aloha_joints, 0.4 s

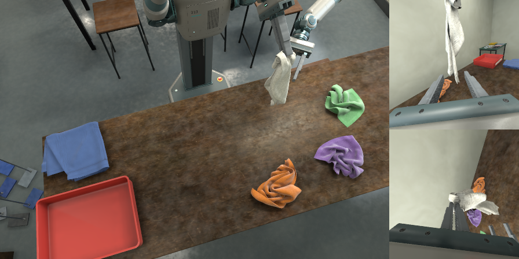R joints 154 -3 -123 69 -64 58 148, 695 97 608, 81 10 -58, -57 -7 -82, 7. L joints 120 70 -111 130 -137 21 -119, 628 203 356, 75 -63 -19, -64 -77 0, 64. Torso joints 712. Base. Camera 1141 -300 1238, -40 7 -91, 27 96 -4
[2.095, 1.228, -1.932, 2.277, -2.387, 0.368, -2.078, 0.50, 2.690, -0.044, -2.142, 1.201, -1.121, 1.018, 2.580, 0.06, 0.712, 0.000, 0.000, 0.000]

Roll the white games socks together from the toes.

[2.008, 1.159, -1.872, 2.228, -2.468, 0.381, -2.009, 0.48, 2.689, -0.044, -2.142, 1.200, -1.121, 1.017, 2.581, 0.05, 0.712, 0.000, 0.000, 0.000]
